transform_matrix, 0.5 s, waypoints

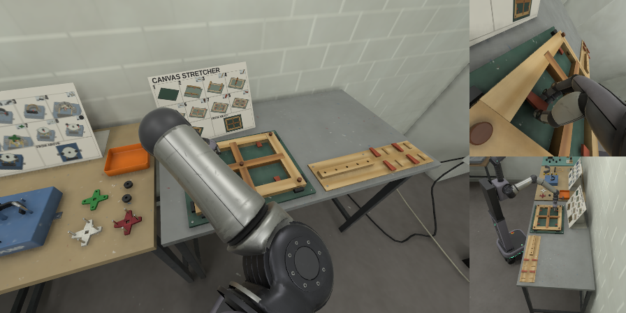R 458 -430 24, -4 4 -100, -70 -72 0, 16, tips 12 23 105, 20 51 106, 5 53 105, -8 36 47. Base. Head -56 48. Camera 95 -67 589, 37 -55 -74, -83 -56 0
matrix: 0.718 -0.695 -0.044 0.458 -0.694 -0.719 0.040 -0.430 -0.060 0.002 -0.998 0.024; gripper: 0.016; thumb: 0.012 0.023 0.105; index: 0.020 0.051 0.106; middle: 0.005 0.053 0.105; ring: -0.008 0.036 0.047
base: 0.000 0.000 0.000
head: -0.981 0.839

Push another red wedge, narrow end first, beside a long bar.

matrix: 0.719 -0.695 -0.004 0.461 -0.695 -0.719 0.003 -0.432 -0.005 0.001 -1.000 0.021; gripper: 0.002; thumb: 0.013 0.032 0.103; index: 0.019 0.045 0.104; middle: 0.005 0.050 0.104
